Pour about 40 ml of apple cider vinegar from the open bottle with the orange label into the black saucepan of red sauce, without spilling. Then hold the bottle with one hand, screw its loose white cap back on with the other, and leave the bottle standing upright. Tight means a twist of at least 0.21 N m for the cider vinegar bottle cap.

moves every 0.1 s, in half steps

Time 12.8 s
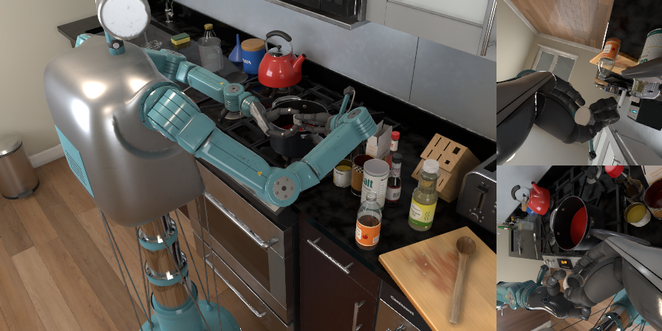C537 R523692552410502544530576557026t515525625i521566626m504566626e500692476 L518694553595479478510453588037t515480624i521427625m504428625e419677628

Lt500496500i500504500m500505500
Lt500496500i500504500m500505500
Lt500496500i500504500m500505500
L500500500t500501500i500504500m500505500
Li500504500m500505500
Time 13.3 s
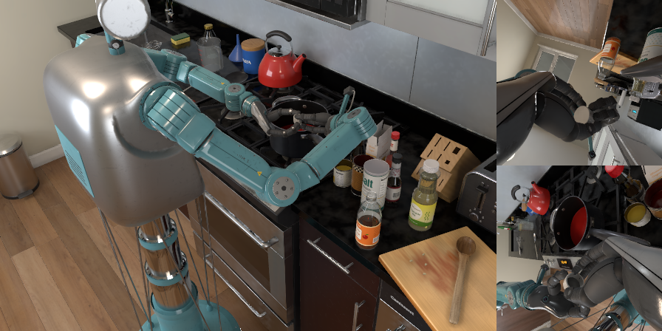C537 R523692552410502544530576557026t515526624i521566626m504566626e500692476 L519694553595479478510453588029t516477625i521433625m504434625e419677627

Li500504500m500499500
Li500504500
Lt500491499i500503499m500503499
Lt501481496i500510497m500508498
hold
Rt501512497i499491497 Li499510497
Rt500505499i500496499m500498499 Lt501480494i499513496m500508497
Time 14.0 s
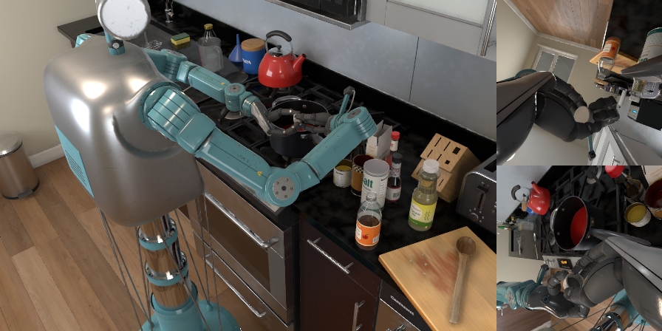C537 R523692552410502544530576557026t515525624i521566626m504566626e500692476 L519694553595479478510453588025t516476624i522435625m504436626e419677627

Rt500499500i500501500m500501500 Lt501479494
Ri500501500 Lt501478494i499515495m501510497
Rt500499500i500502500m500502500
Rt500498500i500502500m500503500
Rt500496500i500504500m500504500
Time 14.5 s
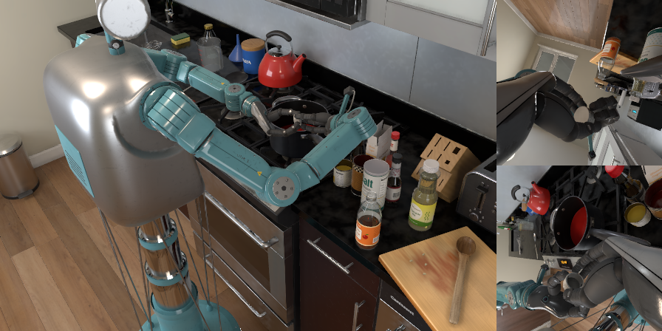C537 R523692552410502544530576557030t515523624i521569626m504568626e500692476 L519694553595479478510453588025t516476624i521436625m504436626e419677627

Rt500491500i500510500m500510500
Rt500487500i500514500m500514500
Rt500483500i500517500m500517500
Rt500482500i500517500m500517500
Rt500485500i500517499m500517499
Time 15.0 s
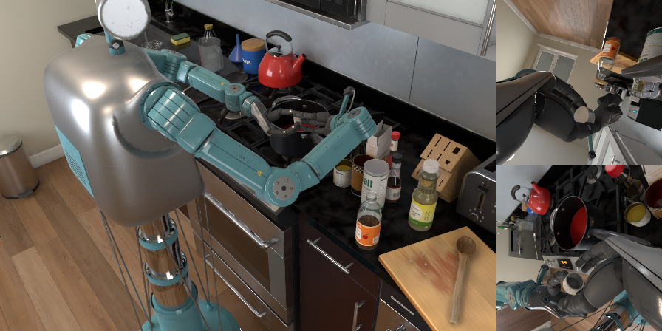C537 R523692552410502544530576557069t515505625i521588626m504588626e500692476 L519694553595479478510453588025t516476624i521436625m504436626e419677627

Rt500483498i500514499m500518499
Ri500509499
Ri500506499
Ri500504499
Rt500499500
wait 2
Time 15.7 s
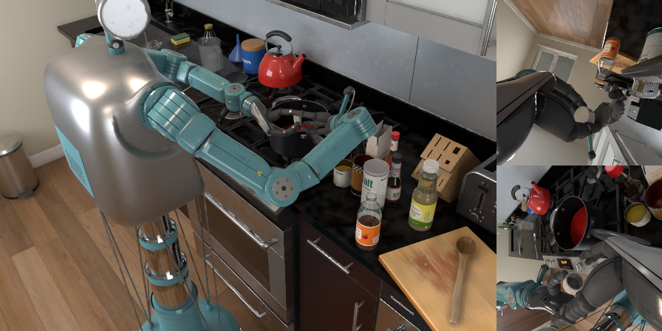C537 R523692552410502544530576557096t515488623i522606624m504606625e500692476 L519694553595479478510453588025t516476624i521436625m504436626e419677627

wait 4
R504500498
R509500495
R518504484501504498500 L496500502
R523510470501508496500 L490502503
R523520452500514490500 L484502505497498500500
